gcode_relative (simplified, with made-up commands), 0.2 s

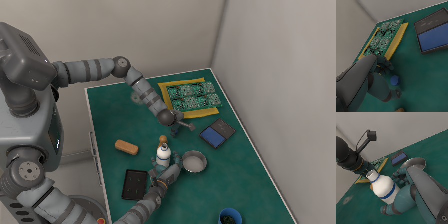R 475 51 63, -19 92 -34, 98 20 1, 75, tips 15 1 125, 21 91 126, 4 92 126, -12 93 122, -27 93 108. L 544 213 28, 1 1 -100, -48 -88 -1, 53, tips 16 -14 124, 21 -83 125, 4 -80 125, -12 -80 122, -28 -82 110. Camera 355 -599 1143, 11 63 -77, 99 -10 7

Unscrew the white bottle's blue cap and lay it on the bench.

T1 G91 G1 X3.1 Y-17.8 Z8.9 A0.0 B0.0 C0.0 S75.1
T2 G91 G1 X-1.1 Y2.2 Z24.8 A2.0 B-1.4 C-2.9 S50.8
T2 M100 (index) 0.0 1.1 -0.2
T2 M100 (middle) 0.0 1.2 0.1
